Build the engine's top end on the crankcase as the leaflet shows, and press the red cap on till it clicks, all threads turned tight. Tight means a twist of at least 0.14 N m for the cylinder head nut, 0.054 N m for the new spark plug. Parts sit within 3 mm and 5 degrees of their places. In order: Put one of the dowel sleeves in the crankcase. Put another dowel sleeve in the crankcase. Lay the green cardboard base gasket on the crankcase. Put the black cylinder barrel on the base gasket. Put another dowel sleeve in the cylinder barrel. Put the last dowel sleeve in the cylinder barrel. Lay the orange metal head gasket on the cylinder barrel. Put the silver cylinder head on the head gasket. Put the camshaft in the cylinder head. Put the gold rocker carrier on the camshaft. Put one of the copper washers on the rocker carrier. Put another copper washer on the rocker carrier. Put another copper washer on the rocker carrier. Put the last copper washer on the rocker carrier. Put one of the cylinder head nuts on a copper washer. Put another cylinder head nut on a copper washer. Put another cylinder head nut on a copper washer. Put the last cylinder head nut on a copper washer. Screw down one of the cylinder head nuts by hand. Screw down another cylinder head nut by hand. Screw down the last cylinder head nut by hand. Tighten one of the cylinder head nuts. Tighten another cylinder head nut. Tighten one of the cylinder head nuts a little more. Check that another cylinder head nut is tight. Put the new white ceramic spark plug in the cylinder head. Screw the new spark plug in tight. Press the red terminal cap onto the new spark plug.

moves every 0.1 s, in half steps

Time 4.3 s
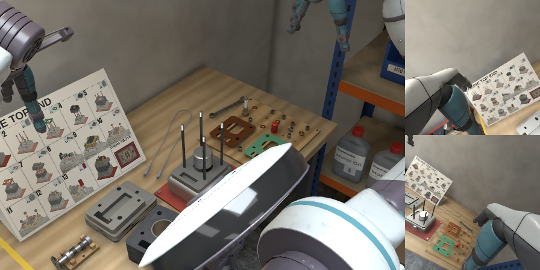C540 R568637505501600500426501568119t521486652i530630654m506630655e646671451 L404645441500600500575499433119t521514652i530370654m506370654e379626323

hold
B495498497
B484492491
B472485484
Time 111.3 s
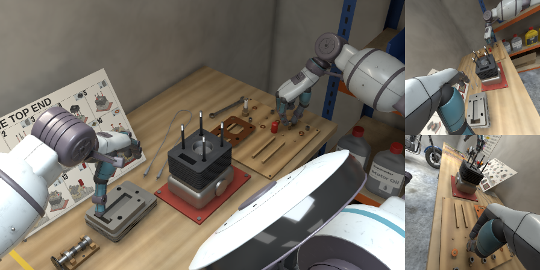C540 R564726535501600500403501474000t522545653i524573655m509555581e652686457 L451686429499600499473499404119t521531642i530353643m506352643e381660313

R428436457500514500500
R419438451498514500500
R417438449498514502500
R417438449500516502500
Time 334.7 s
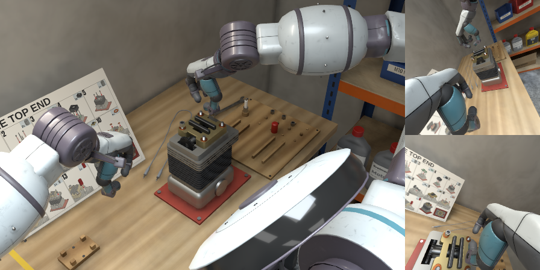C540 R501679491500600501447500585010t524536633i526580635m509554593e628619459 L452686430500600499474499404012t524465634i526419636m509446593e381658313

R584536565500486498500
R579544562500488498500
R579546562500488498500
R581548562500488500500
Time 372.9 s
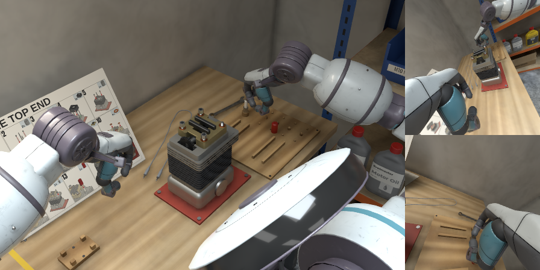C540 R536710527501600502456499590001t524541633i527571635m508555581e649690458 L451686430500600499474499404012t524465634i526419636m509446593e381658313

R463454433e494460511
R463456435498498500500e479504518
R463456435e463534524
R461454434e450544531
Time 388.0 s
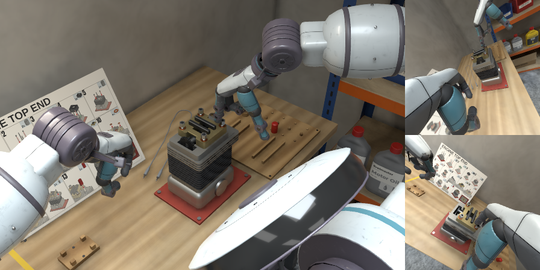C540 R520678469512599490425515565084t521486652i521627653m508554593e647611439 L451686430500600499474499404012t524465634i526419636m509446593e381658313

R501518518
R514512512
R522504509e519518493
R523500506
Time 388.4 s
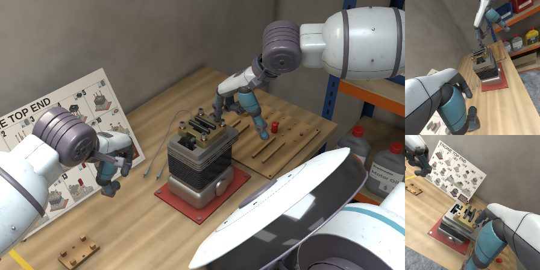C540 R522681472511599490425515565086t521486652i522631652m508554593e648614439 L451686430500600499474499404012t524465634i526419636m509446593e381658313

R521500503i500498501
R520500497i500497501
R519500493i500496502
R516500487i501494502
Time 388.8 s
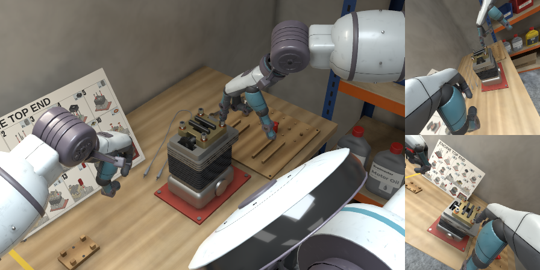C540 R526681472511599491425515565087t521486652i521633651m508554593e652617438 L451686430500600499474499404012t524465634i526419636m509446593e381658313

R511500482i501494502
R504500477i502494502
R496500478
R491500481i503498501
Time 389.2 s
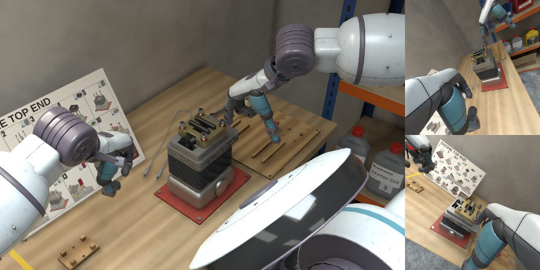C540 R527681468511599491426515565084t521486652i520627653m508554593e654617436 L452686430500600499474499404012t524465634i526419636m509446593e381658313

R485498484i503500500
R484494488i500503499
R483488493
R482484501
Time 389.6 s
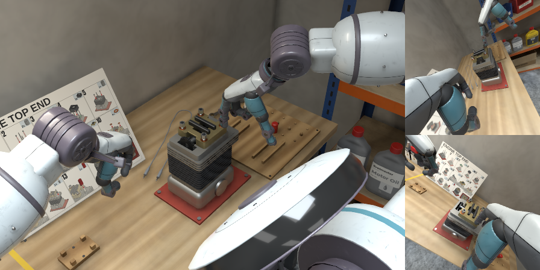C540 R524679466512599491425515565084t521486652i522627653m508554593e651614436 L451686429500600499474499404012t524465634i526419636m509446593e381658313

R481486509i499504499
R479496520
R478506526
R488514524i500499500
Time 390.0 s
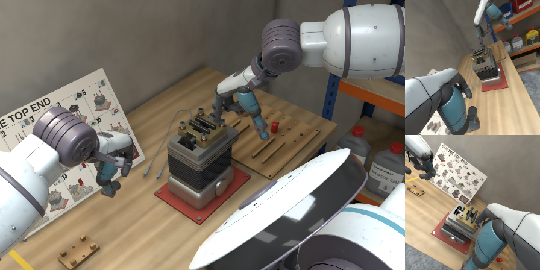C540 R520678469512599490425515565086t521486652i521631652m508554593e647611438 L451686429500600499474499404012t524465634i526419636m509446593e381658313

R501518518
R514514510
R522504509
R523500506
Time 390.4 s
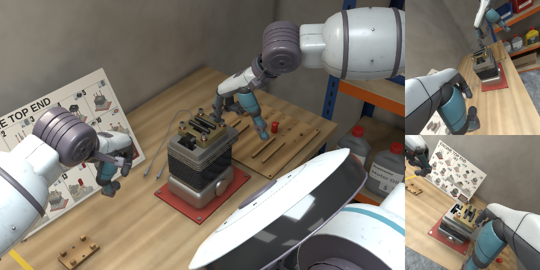C540 R522681472511599490425515565086t521486652i521631652m508554593e648614439 L451686430500600499474499404012t524465634i526419636m509446593e381658313

R523500502i500498501
R520502497
R519500493i501495502
R516500485i501494502
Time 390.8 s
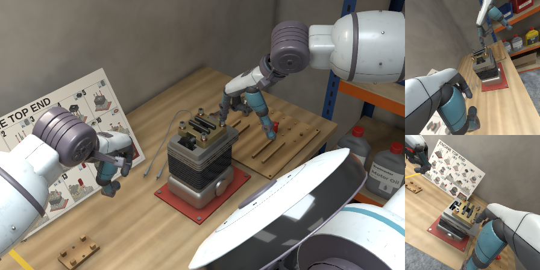C540 R526681472511599491425515565087t521486652i521633651m508554593e652618438 L451686430500600499474499404012t524465634i526419636m509446593e381658313

R511500482i501494502
R505500479i502494502
R496500478
R491498481
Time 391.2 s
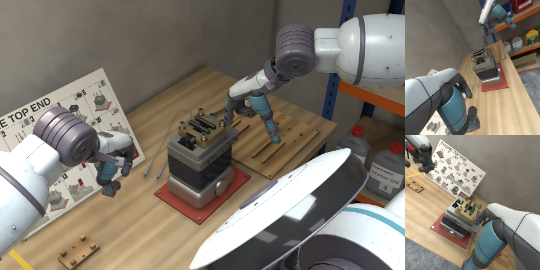C540 R527681468511599491426515565084t521486652i520626653m508554593e654618436 L452686430500600499474499404012t524465634i526419636m509446593e381658313

R485498484i503498501
R484494488i501501500
R483488493i499503499
R484484501i499504499
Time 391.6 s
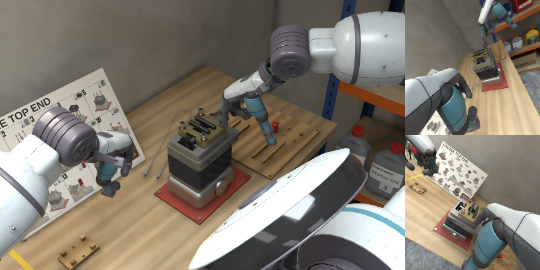C540 R524679466512599491425515565084t521486652i523627653m508554593e651615437 L451686430500600499474499404012t524465634i526419636m509446593e381658313

R481486509
R479494520i499503499
R478504526
R488516524
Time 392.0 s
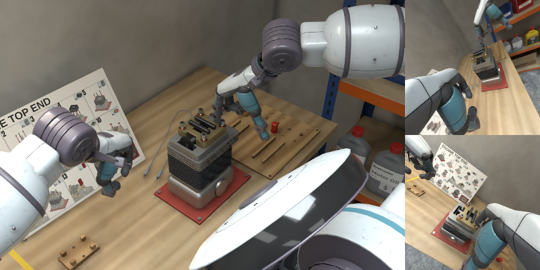C540 R520678469512599490425515565085t521486652i522629653m508554593e647611439 L451686429500600499474499404012t524465634i526419636m509446593e381658313

R501518518
R514514512
R522504509
R523500504
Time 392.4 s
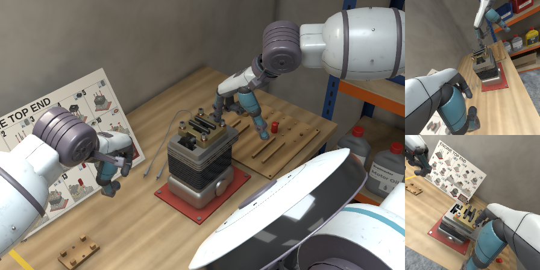C540 R522681472511599490425515565086t521486652i522631652m508554593e648614440 L451686430500600499474499404012t524465634i526419636m509446593e381658313

R521500503i500498501e521514490
R520502497e518510489
R519500493i501496502
R516500485i501494502
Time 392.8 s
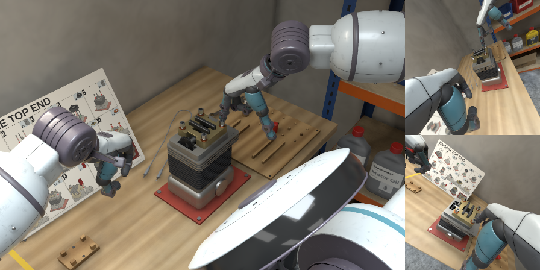C540 R526681472511599491425514565087t521486652i521633651m508554593e652618438 L451686430500600499474499404012t524465634i526419636m509446593e381658313

R511500482i501493502
R505500479i502494502
R496500478
R491498481i502500500
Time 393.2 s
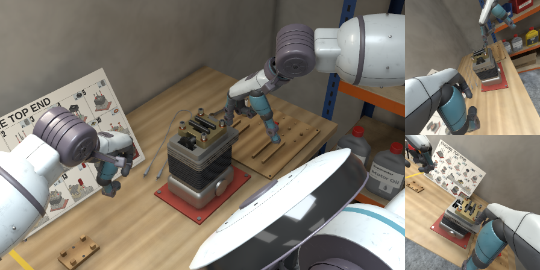C540 R527681468511599491426515565084t521486652i520626653m508554593e654618436 L452686430500600499474499404012t524465634i526419636m509446593e381658313

R485498484i502501500
R484494488i500503499
R483488493
R482484501i499504499
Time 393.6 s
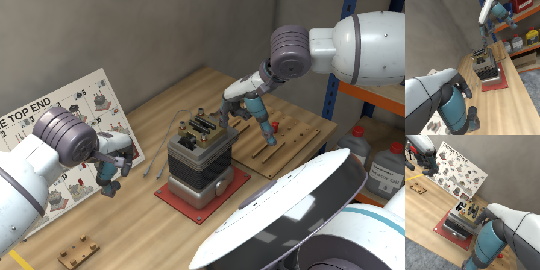C540 R524679465512599491425515565084t521486652i522627653m508554593e651614436 L451686429500600499474499404012t524465634i526419636m509446593e381658313

R481486509
R479496520
R478504526
R485506519i500499500
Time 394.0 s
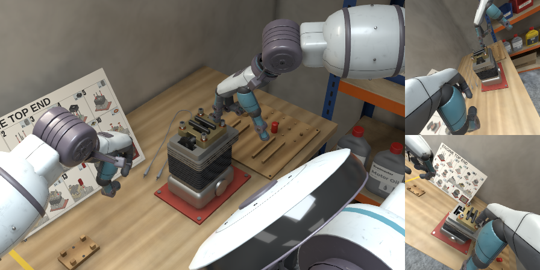C540 R520678469512599490425515565086t521486652i521631652m508554593e647611439 L451686429500600499474499404012t524465634i526419636m509446593e381658313

hold
hold
hold
hold
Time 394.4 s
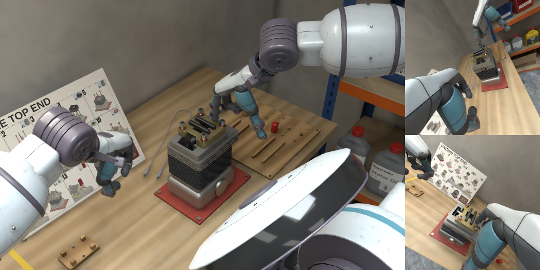C540 R519678470512599491425515565085t521486652i521629652m508554593e646611439 L452686429500600499474499404012t524465634i526419636m509446593e381658313

hold
hold
hold
hold
R503508506
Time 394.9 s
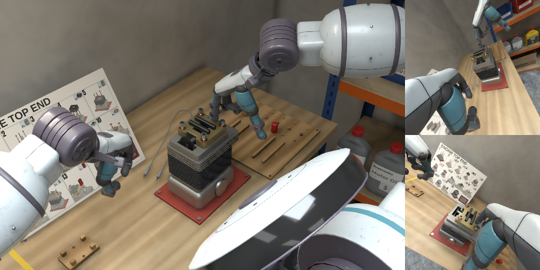C540 R519678470512599491425515565085t521486652i521629652m508554593e646611439 L451686430500600499474499404012t524465634i526419636m509446593e381658313

R508516511
R514516514
R520506511
R521500507
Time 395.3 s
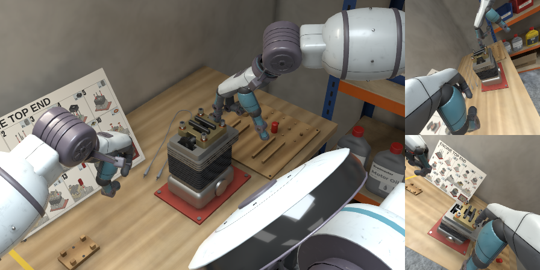C540 R521681472511599490425515565086t521486652i522630652m508554593e648614440 L451686430500600499474499404012t524465634i526419636m509446593e381658313

R523500502i500498501
R522500496
R519500491i501496501
R514500486i501494502
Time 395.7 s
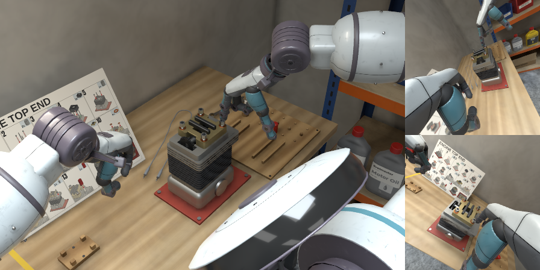C540 R526681472511599491425514565087t521486652i521633651m508554593e653618438 L451686430500600499474499404012t524465634i526419636m509446593e381658313

R509500482
R505500479i502496502
R496500478
R491498481i503498501
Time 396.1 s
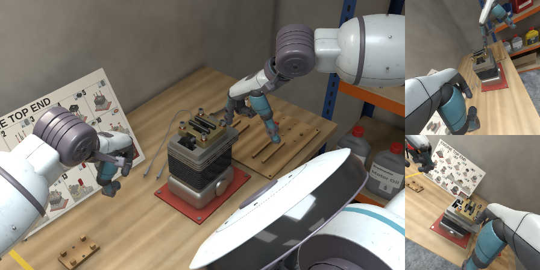C540 R527681468511599491426515566084t521486652i519628653m508554593e654619437 L452686430500600499474499404012t524465634i526419636m509446593e381658313

R485498482i504499500
R482494487i501501500
R483488493i499503499
R484484503
